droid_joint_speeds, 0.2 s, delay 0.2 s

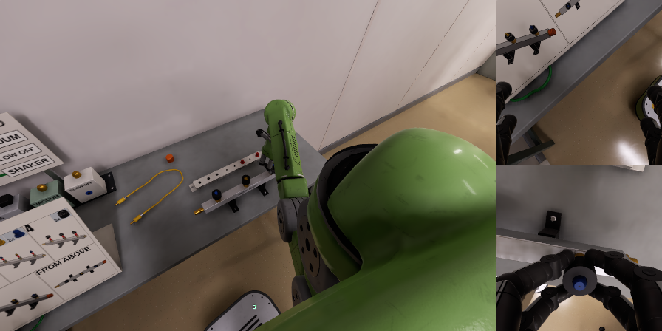R joints 32 -20 87 41 53 -139 104, 429 -419 109, 0 0 -100, 12 -99 0, 9, tips 19 -12 146, 18 13 146, -18 14 146, -18 -12 146. L joints 67 -30 70 70 99 -147 46, 347 431 109, 50 -35 -79, -73 -66 -18, 126, tips 18 74 147, 18 -74 147, -18 -74 147, -18 74 147. Torso joints 785. Base. Head -37 52. Camera 92 -46 745, 49 -37 -79, -60 -80 0

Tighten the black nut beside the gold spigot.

[0.02, -0.03, 0.18, -0.23, -0.07, 0.11, 1.00, 1.00, 0.000, 0.000, 0.000, 0.000, 0.000, 0.000, 0.000, 0.000, 0.001, 0.000, 0.000, 0.000, 0.00, 0.00, 0.00, 0.00, 0.00, 0.00, 0.00, 0.00, 0.000, 0.000, 0.000, 0.000, 0.000, 0.000, 0.000, 0.000, 0.000, 0.000, 0.000, 0.000, 0.000, 0.000, 0.000, 0.00, 0.00, 0.00]
